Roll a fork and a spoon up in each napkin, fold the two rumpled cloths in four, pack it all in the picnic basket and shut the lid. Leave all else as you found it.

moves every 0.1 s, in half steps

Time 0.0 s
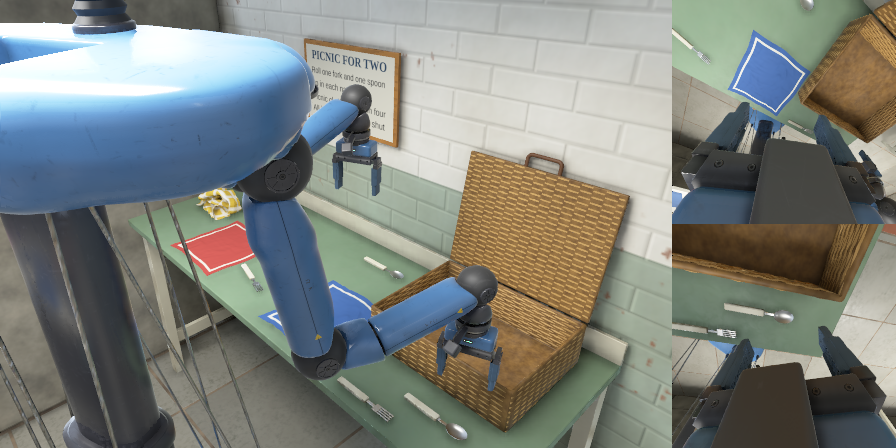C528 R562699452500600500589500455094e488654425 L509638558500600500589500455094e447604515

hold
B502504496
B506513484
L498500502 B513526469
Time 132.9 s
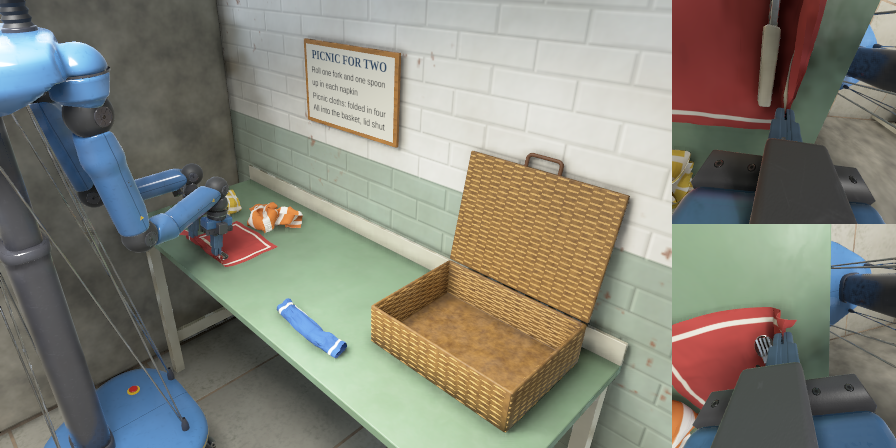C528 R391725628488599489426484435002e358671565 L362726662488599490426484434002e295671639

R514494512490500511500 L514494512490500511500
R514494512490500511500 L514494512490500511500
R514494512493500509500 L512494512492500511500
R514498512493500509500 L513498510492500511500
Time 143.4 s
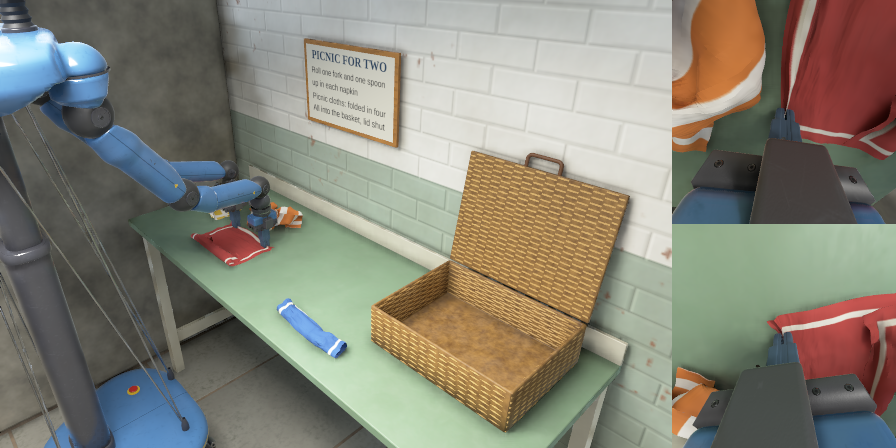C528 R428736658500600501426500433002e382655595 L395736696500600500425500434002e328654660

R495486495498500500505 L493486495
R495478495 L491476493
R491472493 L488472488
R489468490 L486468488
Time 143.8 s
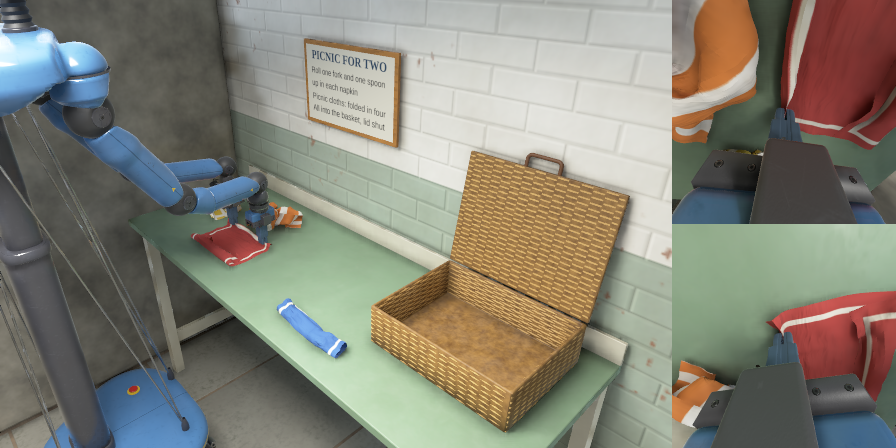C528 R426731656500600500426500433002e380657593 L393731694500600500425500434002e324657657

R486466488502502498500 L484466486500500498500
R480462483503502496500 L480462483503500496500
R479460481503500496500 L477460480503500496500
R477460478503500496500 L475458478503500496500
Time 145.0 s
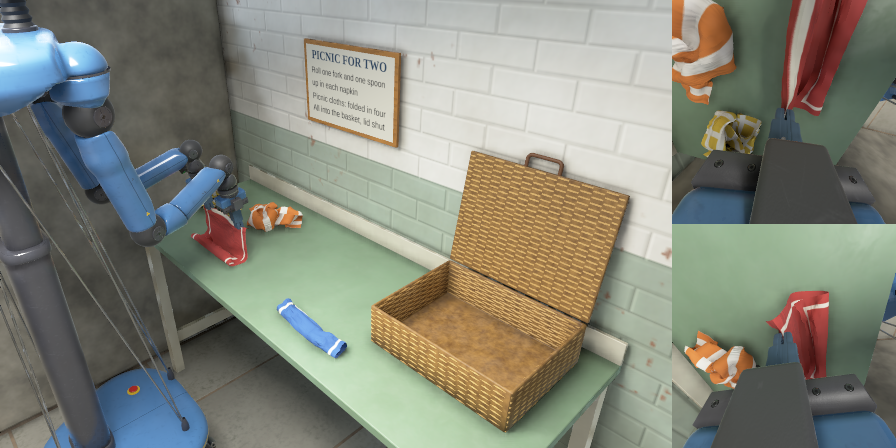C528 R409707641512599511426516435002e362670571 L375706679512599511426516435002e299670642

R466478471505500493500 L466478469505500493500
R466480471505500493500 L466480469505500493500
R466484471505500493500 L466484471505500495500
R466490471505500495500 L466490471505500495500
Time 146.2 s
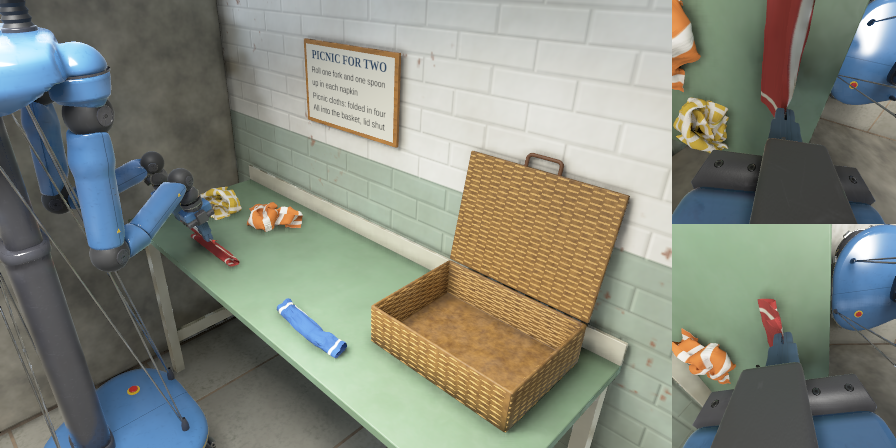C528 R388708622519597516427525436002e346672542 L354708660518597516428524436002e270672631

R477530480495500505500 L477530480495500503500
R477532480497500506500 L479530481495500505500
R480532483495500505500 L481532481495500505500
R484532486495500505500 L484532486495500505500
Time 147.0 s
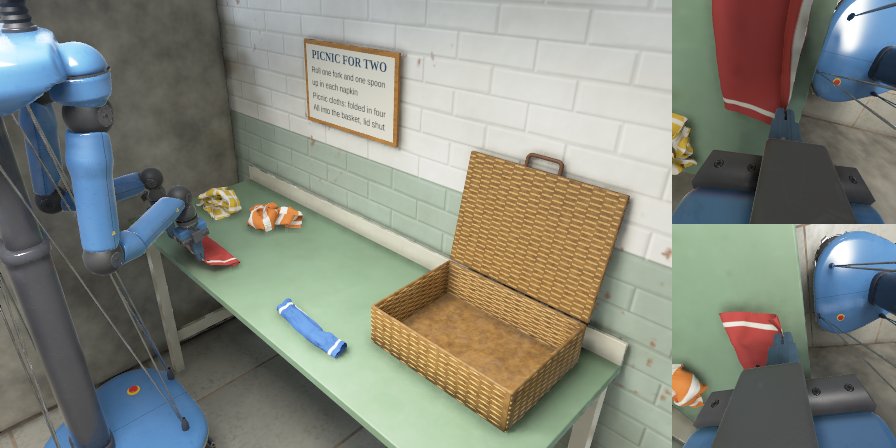C528 R381723616510599509426513434002e344671537 L347723654509599509426513434002e264671629

R493530493495500507500 L491530493493500505500
R495528495493500507500 L493530495495500507500
R494528497493500507500 L496528497495500507500
R496526497493500507500 L498524498493500507500
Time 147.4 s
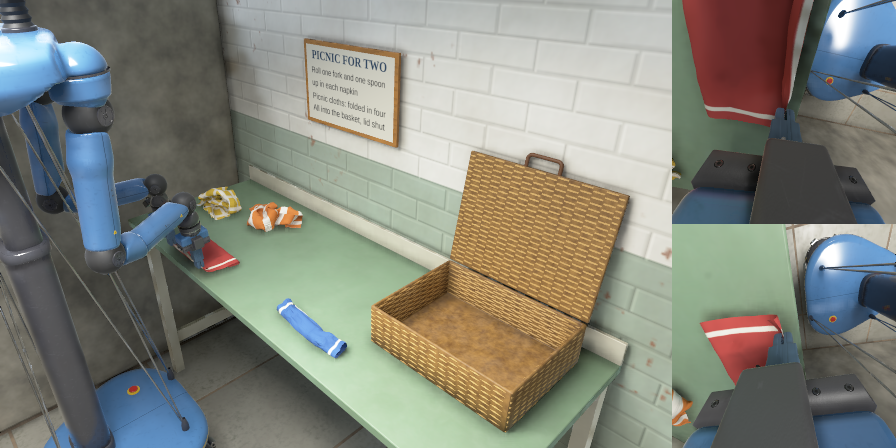C528 R379729615504600504425506434002e345671539 L346729653504600504425506434002e266671630

R498524500495500507500 L498522498493500507500
R500520500495500507500 L498522500493500507500
R500514498495500505500 L498516500495500505500
R500510500 L500510500
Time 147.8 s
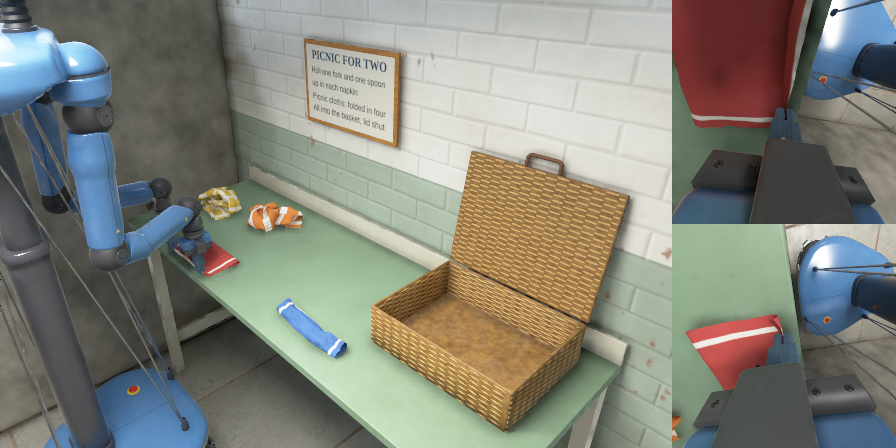C528 R380733615500600500425500434002e346672542 L345733653500600500425500433002e269672630

L500504498500500502500
hold
hold
hold
R498500500500500500516 L500500500500500500516
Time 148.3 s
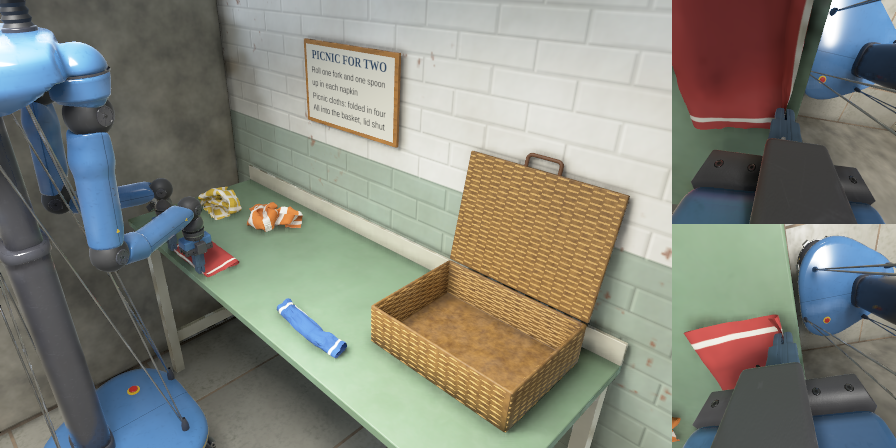C528 R379734615500600500425500434002e346672542 L345734652499600500425499433002e269672630

hold
hold
hold
hold
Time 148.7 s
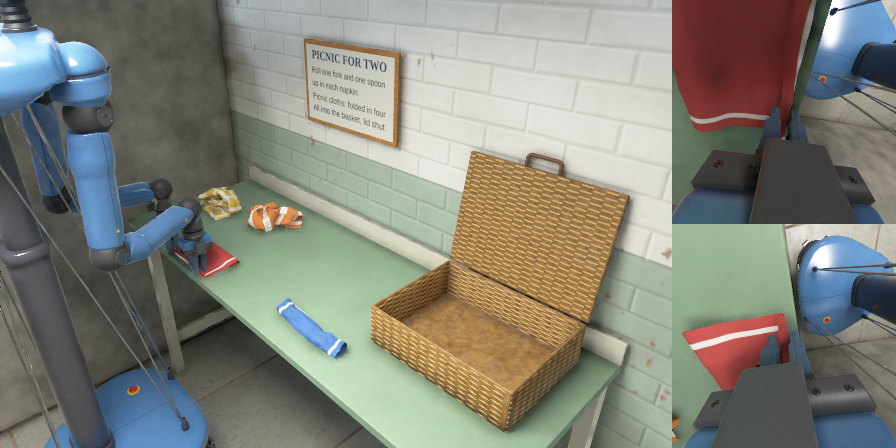C528 R379734615500600500425500434018e346672542 L345734652499600500425499433015e269672630

hold
hold
hold
R502494500500500500504 L500494500500500500504
R502488500500500500513 L500488500500500500513
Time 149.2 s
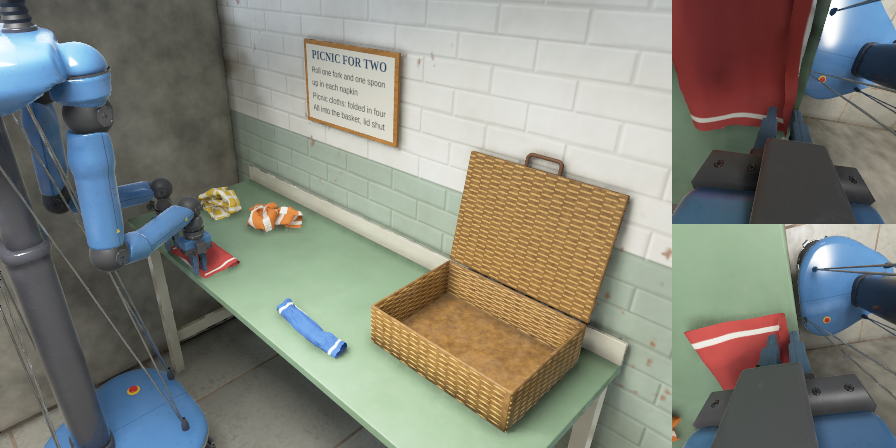C528 R380733615500600500425500434018e346672542 L345733652499600500425499433029e269672630

R504482503 L504482503
R507476509500500500525 L511476506500500498512
R517472523 L527474512
R527476536498500500522 L543476521500502500512
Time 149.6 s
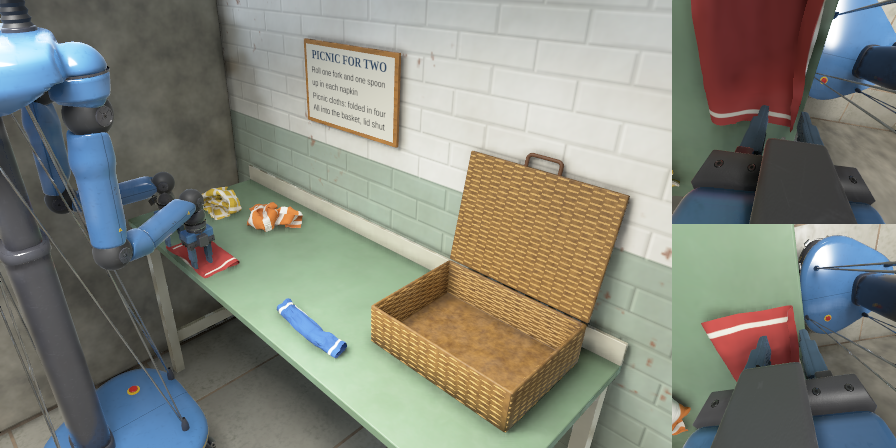C528 R381728617500600500425500434043e347672545 L348728654500600500425500433043e272672631

R539482552 L560482529
R546488561500500502509 L572488535500500500508
R544492557 L570492534
R539494548500498500503 L558494529500500500503
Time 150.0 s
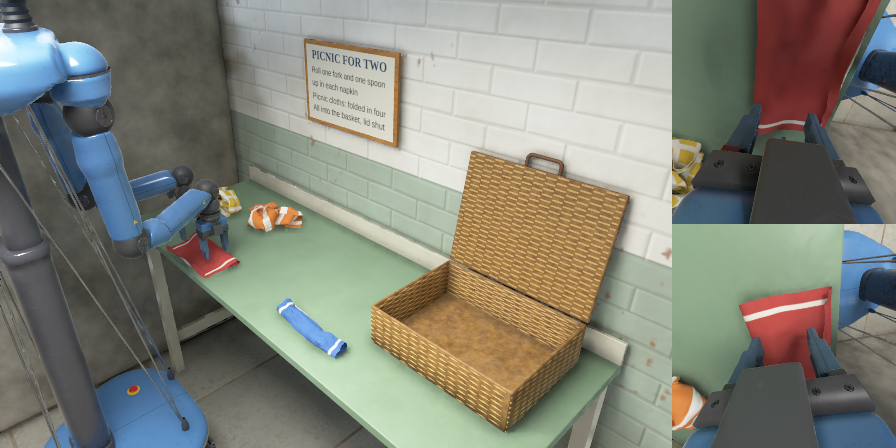C528 R392726631499600499425499434066e354672559 L364725662500600500425499434066e287672636

R527494534 L541494520
R515496520 L525494512
R505498509 L510496503
hold
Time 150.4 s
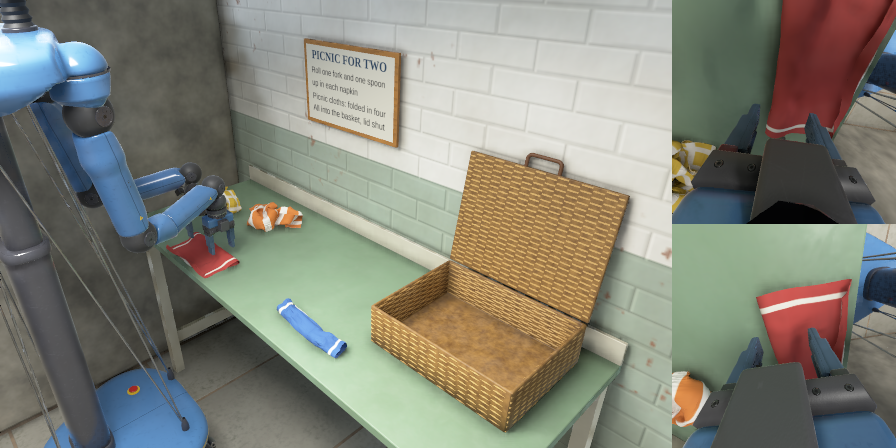C528 R395725635499600499426499433066e357671565 L369725664500600500425500434066e294671638

L500500500
hold
hold
R500502500 L500502500
R500506500 L500506500
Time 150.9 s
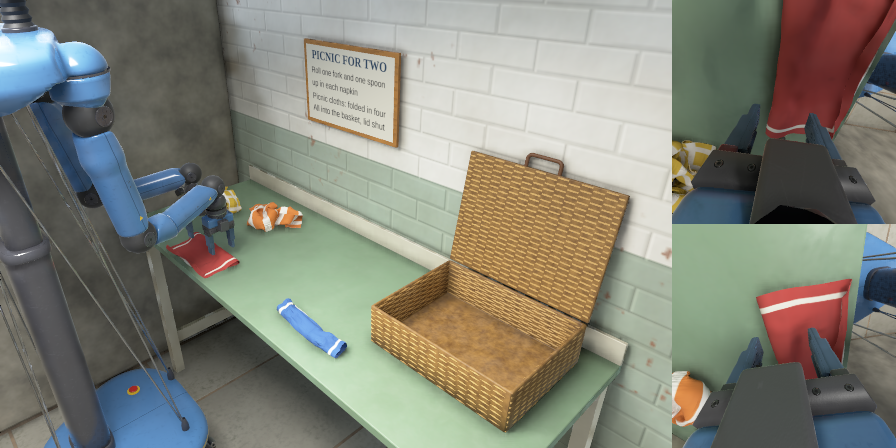C528 R395725635500600499426499433066e357671565 L369725664500600500425500434066e294671638

R502514502 L500514500
R502520502500502498500 L502520500500500500497
R502524502 L502526500
R502528502502500500500 L504528501500498498500
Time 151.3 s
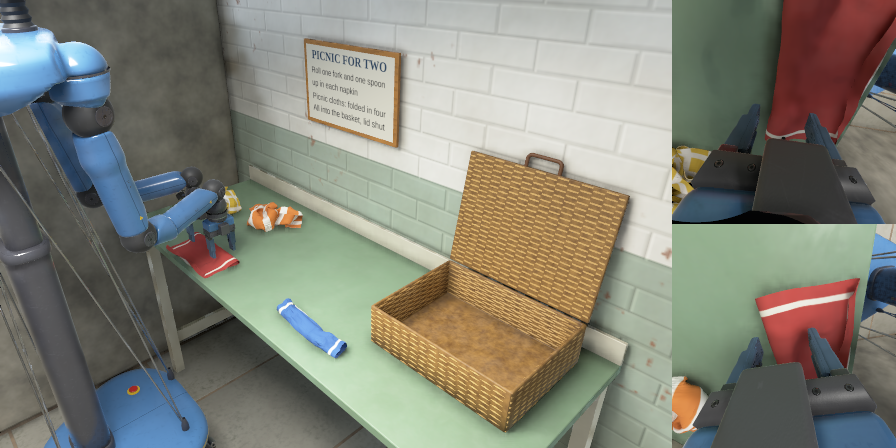C528 R395729635500600499425500434066e357671565 L370729664500600500425500434066e294671638

R504526503 L504526501
R504520503500500500497 L502520500
R502514502 L500514500
R500508500 L500510500
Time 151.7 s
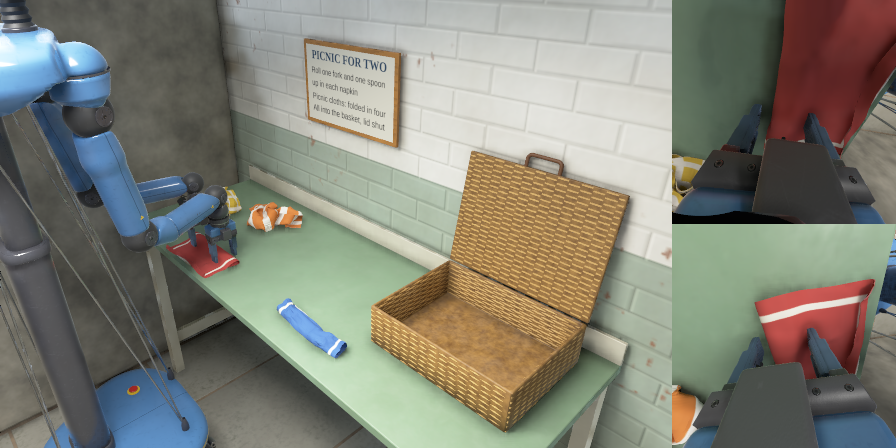C528 R396734636500600500425500434063e358671566 L370734664500600500425500433063e294671638

R500504500
hold
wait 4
R500498500500500500497 L500500500500500500497
hold
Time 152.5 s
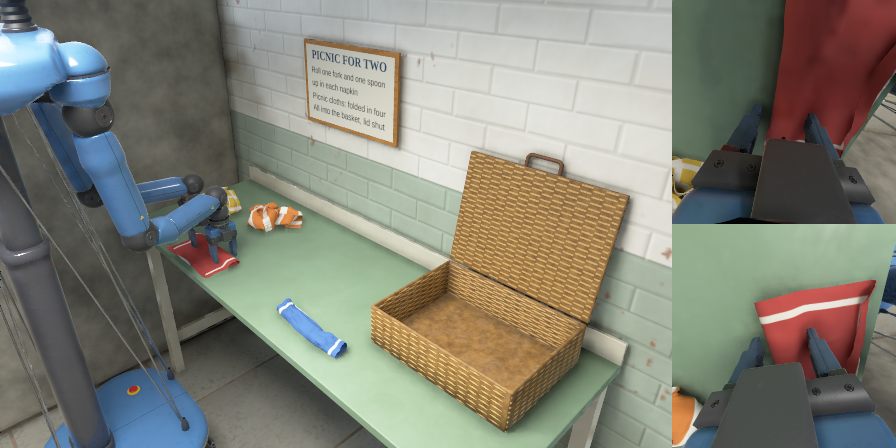C528 R396735636500600500425500434063e358671566 L370735664501600500425500433063e294671638

L500498500500500500496
hold
R500500500500500500497 L500500500
L500500500500500500497
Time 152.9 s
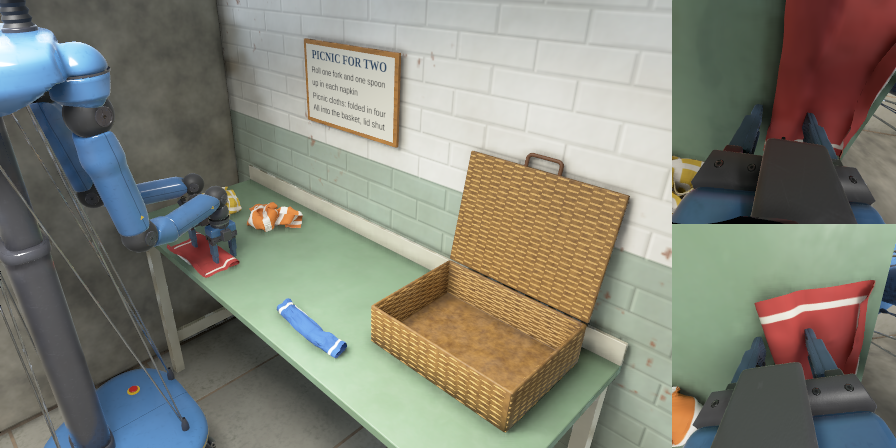C528 R396735636500600500425500434058e358671566 L370735664501600500425500433059e294671638

R498500500500500500497
L500500500500500500497
R500500500500500500497
L500500500500500500497
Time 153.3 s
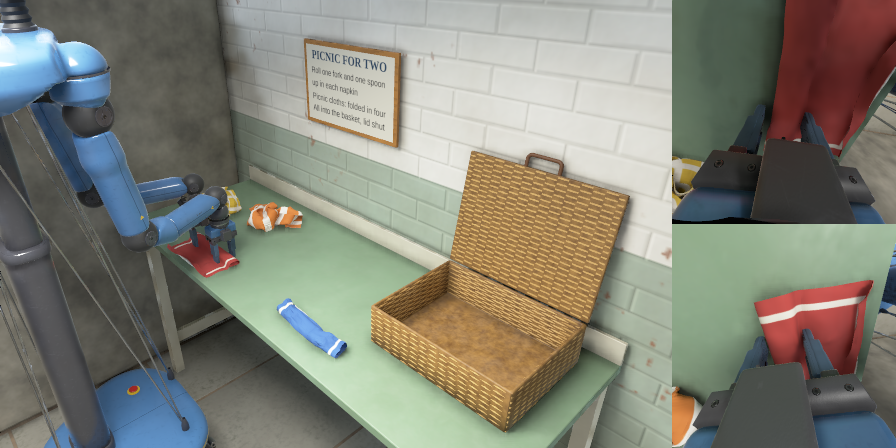C528 R396735636500600500425500434052e358671566 L370735664501600500425500433050e295671638

R500500500500500500497
L500498500500500500497
R500498498500500500497
L500500500500500500497
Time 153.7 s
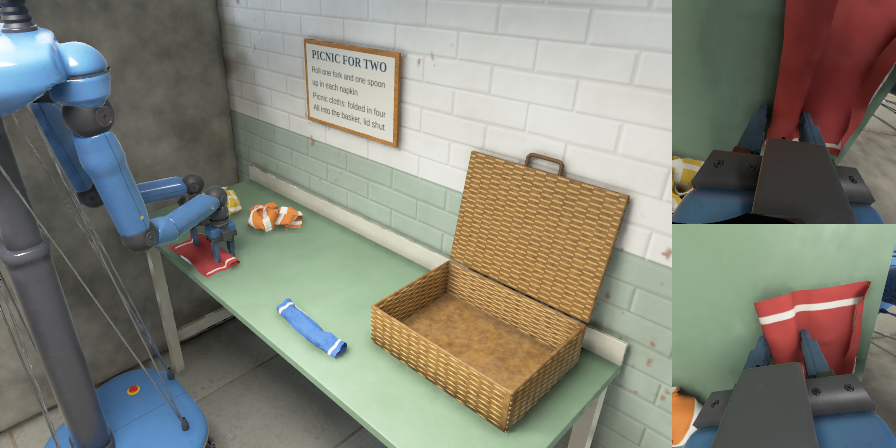C528 R396735636500600500425500434046e358671566 L370735664500600500425500433044e295671638

R500500500500500500497
L500500500500500500497
R500500500500500500497
L500498500500500500497
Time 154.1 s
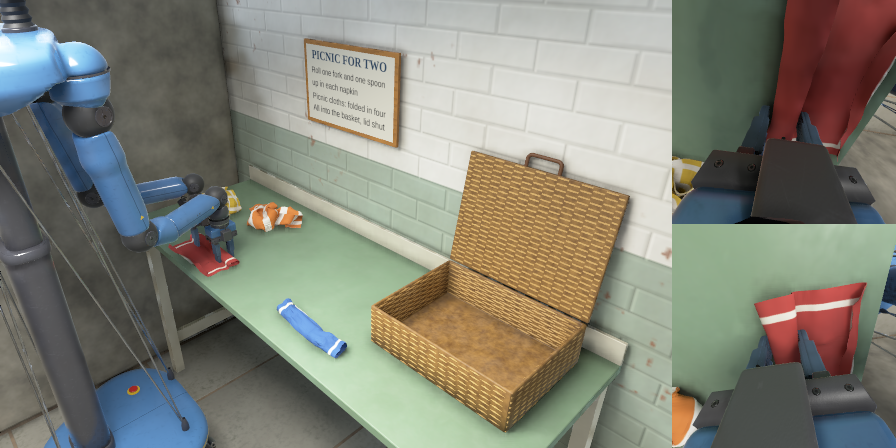C528 R396735636500600500425500434040e358671566 L370735664500600500425500433038e295671639

R500500500500500500497
L500500500500500500497
R498498500500500500497
L500500500500500500497
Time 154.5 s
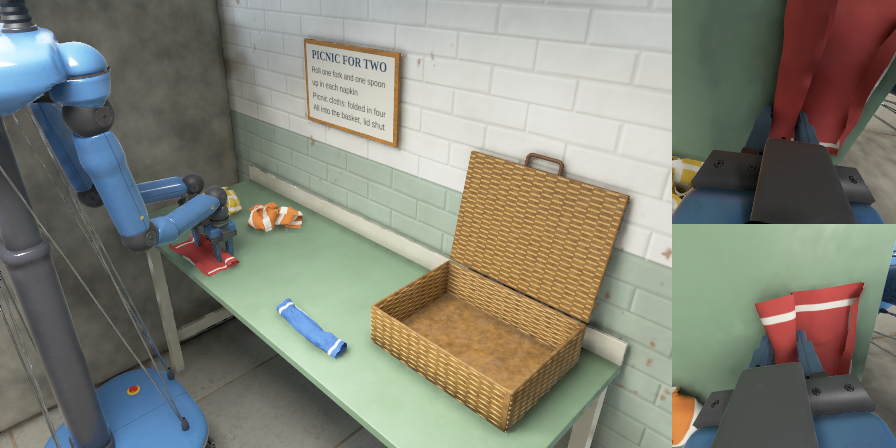C528 R396735636500600500425500434035e358671566 L370735664500600500425500433035e295671639

R500500500500500500497
L498498498500500500497
hold
L500500500500500500497
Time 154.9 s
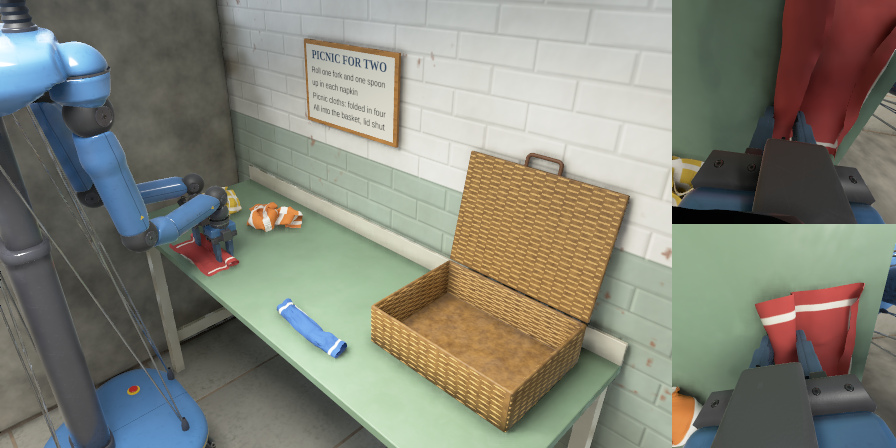C528 R396735636500600500425500434035e358671566 L370735664500600500425500433026e294671638

hold
L500500500500500500497
hold
L500500500500500500497
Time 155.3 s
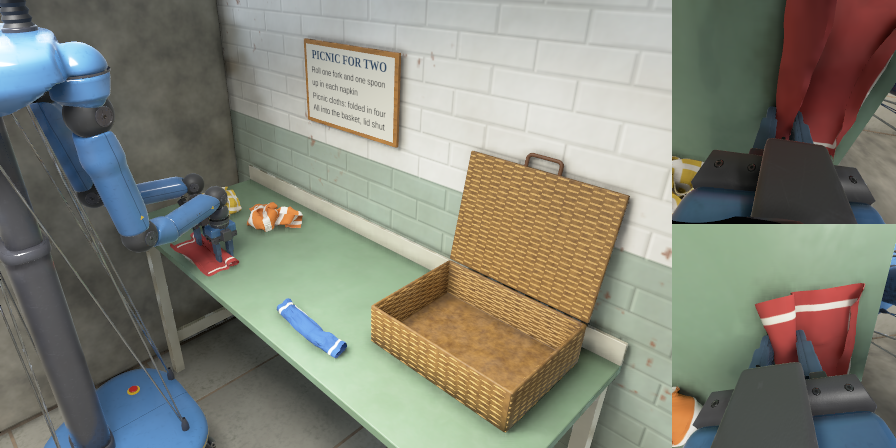C528 R396735636500600500425500434035e358671566 L370735664500600500425500433021e295671638

hold
hold
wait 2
R500496500 L500496500
R500492500 L500490500
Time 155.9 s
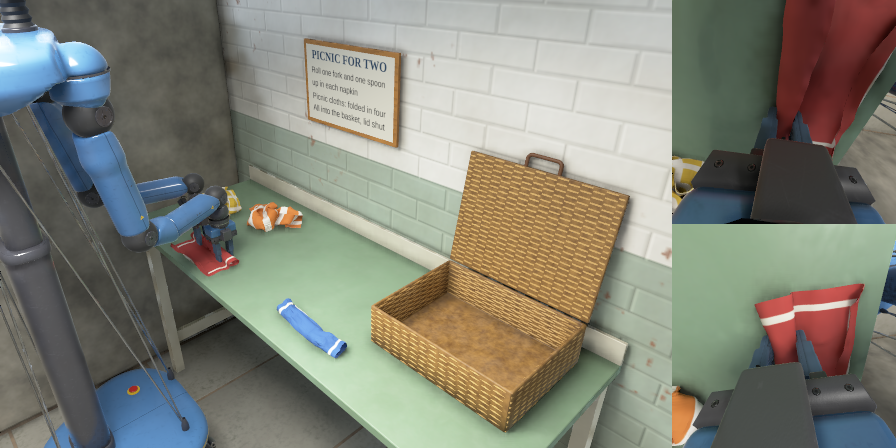C528 R396734636500600500425500434035e358671566 L370734664500600500425500433021e295671639

R500484500 L500484500
R502478502 L502478502502500500497
R505472505 L503470505502500500508
R509466507 L507466507
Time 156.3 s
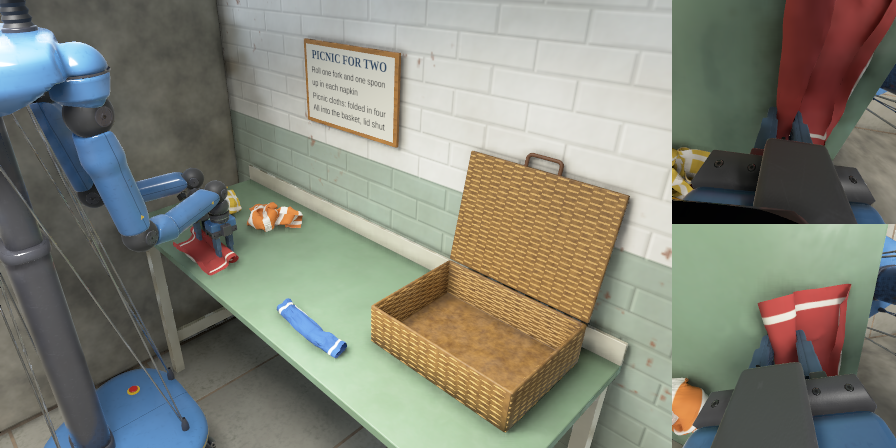C528 R396729637500600500425500434035e358671566 L371729665500600501425501433021e295671639

R512462512 L512464512
R518462515 L520462517
R523460520 L523460520
R527460522 L527460522
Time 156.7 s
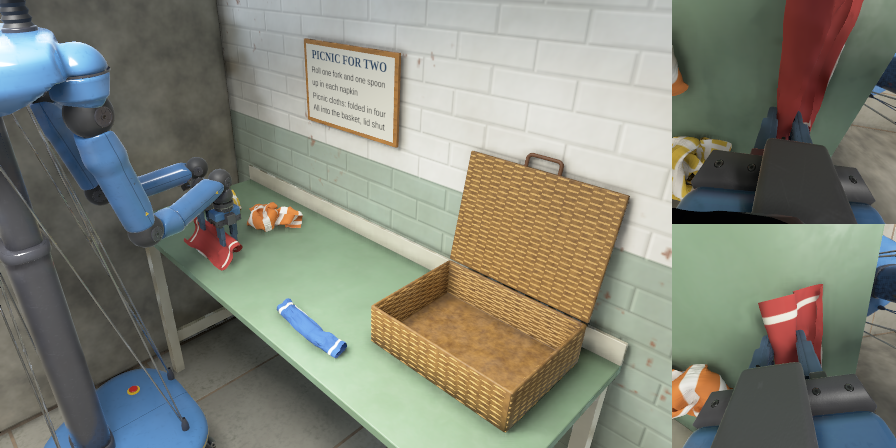C528 R401720640500600500425500434035e361670570 L375720669500600500425501433021e300670641

R529460524 L527460524
R527460524 L527458524
R527458524 L527458524
R529460524 L528462526
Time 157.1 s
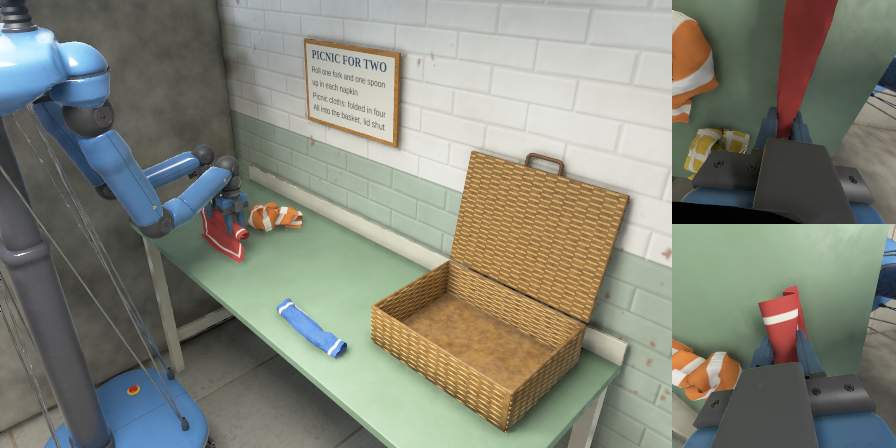C528 R407711646500600500425500434035e366667578 L382711674500600500425500433021e307667644

R530466527 L530466527
R532472529 L534470529
R536476532 L536476532
R538480532 L537482534
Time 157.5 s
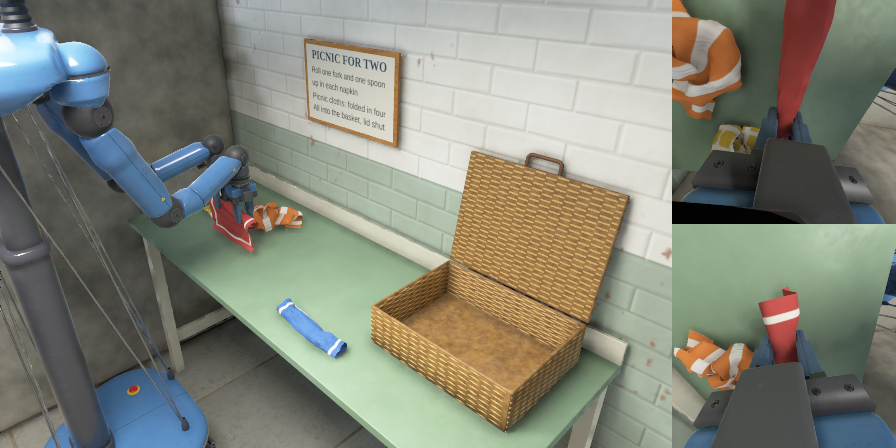C528 R415705653500600500425500434035e372663586 L389705681500600500425500433021e316663649

R536484532 L534486531
R528488526 L529488524
R520492517 L520490517
R513494510 L513494510
